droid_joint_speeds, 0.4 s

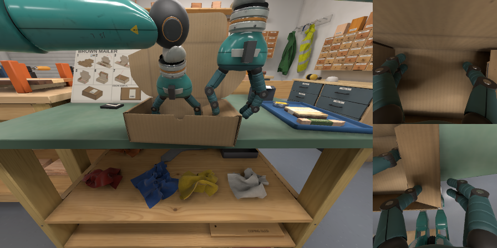R joints 90 50 -58 107 -99 98 -11, 477 -106 925, 9 0 -100, -9 -100 -1, 49, tips 0 -35 146, 12 32 147, -12 32 147. L joints 89 36 -66 95 -126 86 -20, 567 30 871, 41 0 -91, -9 -100 -3, 114, tips 0 66 146, 12 -65 147, -12 -64 147. Torso joints 440. Base. Head 0 24. Camera 194 0 1013, 91 0 -40, 0 -100 0

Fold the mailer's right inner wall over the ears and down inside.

[-0.06, -0.02, -0.04, -0.01, -0.07, -0.06, -0.01, 0.62, 0.000, 0.006, 0.001, 0.000, 0.000, 0.000, 0.000, 0.000, 0.000, 0.00, 0.00, 0.00, 0.00, 0.00, 0.00, 0.00, 0.22, 0.000, 0.000, 0.000, 0.000, 0.000, 0.000, 0.000, 0.000, 0.000, 0.000, 0.000, 0.000, 0.000, 0.00, 0.00]
